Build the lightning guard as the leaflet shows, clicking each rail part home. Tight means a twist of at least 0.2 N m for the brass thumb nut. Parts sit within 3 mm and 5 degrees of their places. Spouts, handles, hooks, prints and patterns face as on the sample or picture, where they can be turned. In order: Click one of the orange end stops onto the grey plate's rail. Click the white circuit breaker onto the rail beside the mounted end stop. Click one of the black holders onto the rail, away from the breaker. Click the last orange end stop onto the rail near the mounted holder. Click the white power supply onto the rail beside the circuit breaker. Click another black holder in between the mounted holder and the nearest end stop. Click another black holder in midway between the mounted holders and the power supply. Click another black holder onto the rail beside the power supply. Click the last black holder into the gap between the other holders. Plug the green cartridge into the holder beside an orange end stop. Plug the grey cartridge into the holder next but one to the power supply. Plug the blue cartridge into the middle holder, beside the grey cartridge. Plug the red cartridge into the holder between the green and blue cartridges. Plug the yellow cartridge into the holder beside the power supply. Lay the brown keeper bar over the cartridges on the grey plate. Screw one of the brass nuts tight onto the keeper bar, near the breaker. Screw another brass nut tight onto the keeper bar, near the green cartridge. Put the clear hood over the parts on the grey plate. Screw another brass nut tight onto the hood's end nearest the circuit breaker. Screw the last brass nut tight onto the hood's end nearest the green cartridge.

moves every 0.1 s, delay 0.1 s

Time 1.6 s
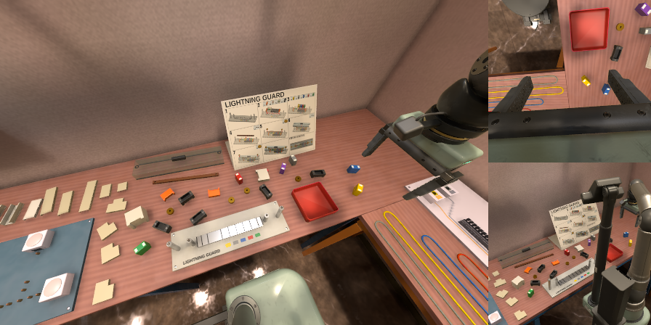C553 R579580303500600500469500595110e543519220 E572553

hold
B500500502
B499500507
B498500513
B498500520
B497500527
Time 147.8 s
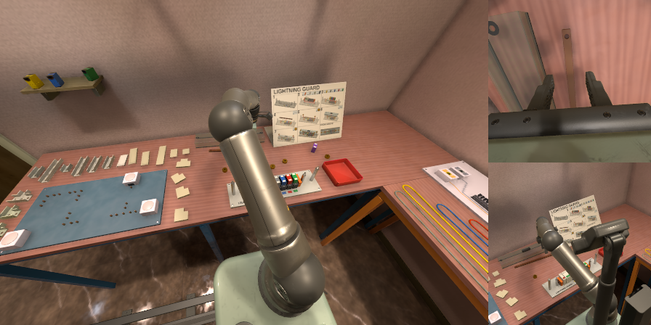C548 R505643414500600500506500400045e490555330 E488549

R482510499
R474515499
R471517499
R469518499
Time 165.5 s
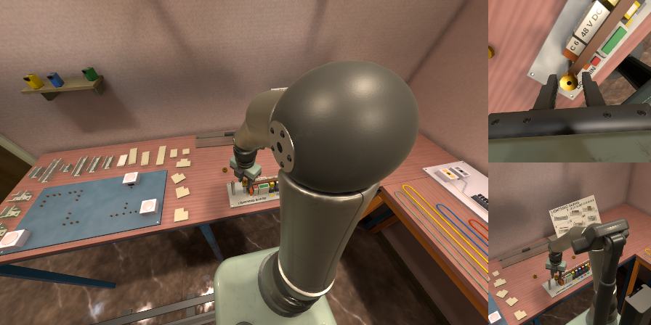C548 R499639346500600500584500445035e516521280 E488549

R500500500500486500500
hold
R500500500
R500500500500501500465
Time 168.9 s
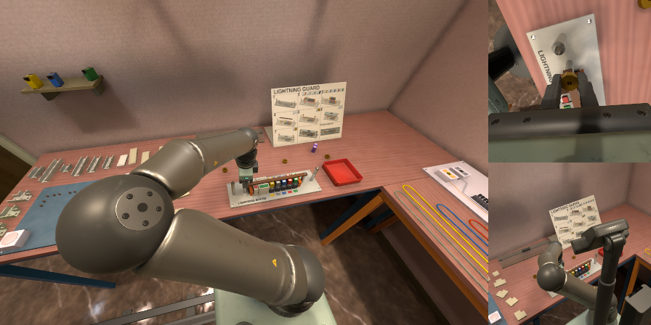C548 R499639345500600500505500600023e463546270 E488549

R501499500500553499500
R501499500500545499500e478529503
R501499500500536499500
R501499500500526499500
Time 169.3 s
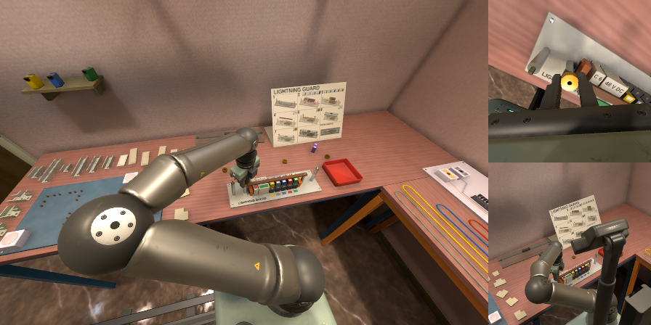C548 R499639346500600500573500568023e452559271 E488549

R501499500500517500512
R500499500500509500500
hold
hold
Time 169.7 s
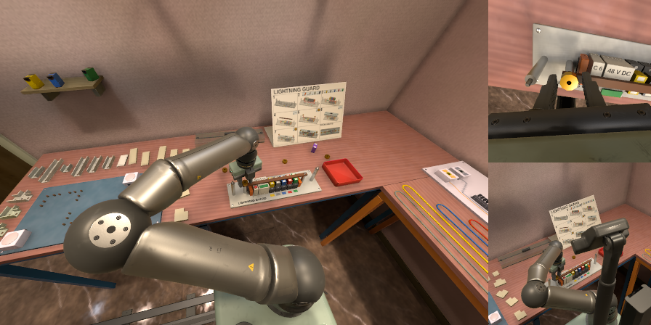C548 R499639346499600500590501545035e449563272 E488549

hold
hold
R500500500500477499500
R501500500500454500500
R501500499499446500500
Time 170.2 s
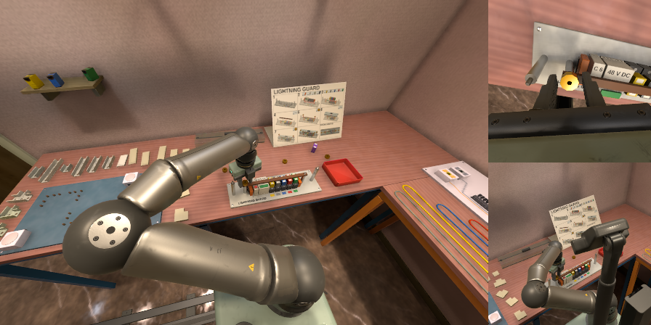C548 R499639346500600500583500556035e451561271 E488549

R500500500500447500500e523472496
R499500500500447500500
R500500500500446500500
R500499500500446500500
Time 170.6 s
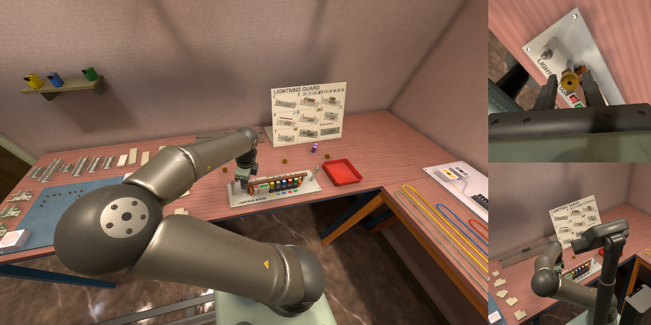C548 R499639346500600500526500597035e461548270 E488549

R500499500500446500500
R500500500500447500500e534475502
R500500500500447500500
R500500500500446500500
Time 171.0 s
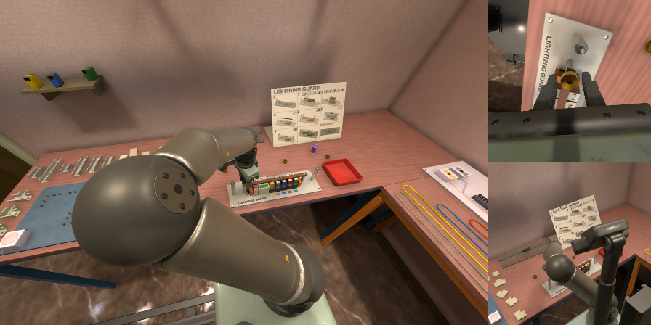C548 R499639346500600500438500579035e476536270 E488549

R500500500499446500500
R500500500499447500500e536484507
R500499500500447500500
R500500500500447500500
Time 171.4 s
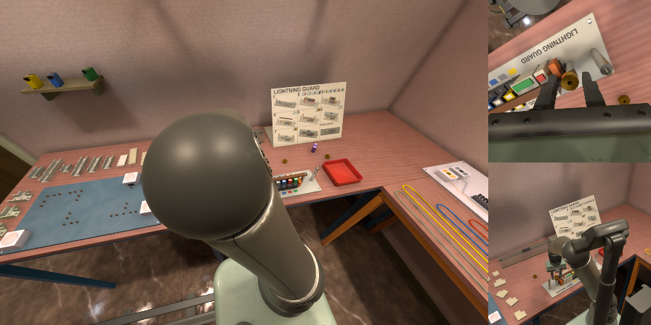C548 R499639345500600499402500518035e493527273 E488549

R500500500500447500500e529491508
R500500500500447500500
R500500500500447500500
R500500500500446500500e515497504
